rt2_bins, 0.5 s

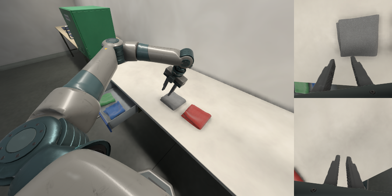R 527 -403 1001, 0 0 -100, -82 -58 0, 18. L 618 194 913, 6 25 -97, -26 -93 -26, 45. Base. Head 32 46. Camera 124 42 1366, 59 37 -72, 53 -85 0

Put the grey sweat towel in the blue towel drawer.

0 128 128 128 128 128 128 220 142 71 114 126 127 127 166 128 128 128 128 128
